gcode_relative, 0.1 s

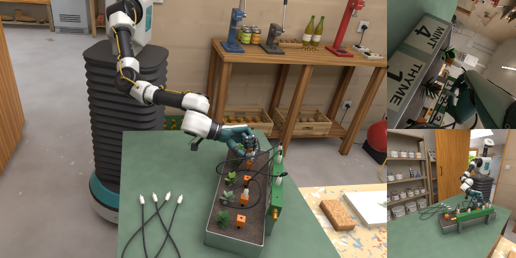R 629 -614 121, 80 -52 -30, 55 83 3, 1, tips 18 35 106, 19 56 108, 7 45 62, -10 43 55, -22 42 50. Base. Camera 521 -1420 701, -10 83 -54, 98 18 9

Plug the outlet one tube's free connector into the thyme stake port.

G91 G1 X0.1 Y-0.5 Z-2.8 A0.0 B0.0 C0.0 S0.0
